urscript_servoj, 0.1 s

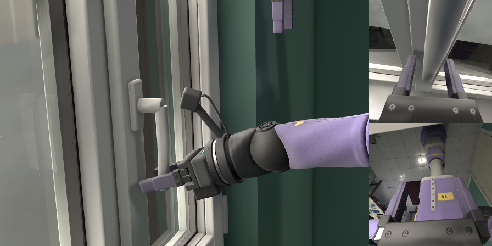R joints 146 9 -108 77 -35 98 -117, 276 16 1595, 0 0 -100, 0 -100 0, 68. L joints 87 100 -102 121 8 -25 82, 386 355 1411, 95 4 -32, 5 -100 0, 42. Torso joints 744. Camera 39 1106 1699, 36 -90 -24, -93 -36 -4
servoj([2.5514, 0.1496, -1.8767, 1.3356, -0.6133, 1.7115, -2.0420]) # right
rq_move(0) # right
servoj([1.5129, 1.7378, -1.7745, 2.1205, 0.1343, -0.4363, 1.4288]) # left
rq_move(98) # left
set_torso([0.744])

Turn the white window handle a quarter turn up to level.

servoj([1.5117, 1.7412, -1.7726, 2.1233, 0.1377, -0.4358, 1.4260]) # left
rq_move(247) # left
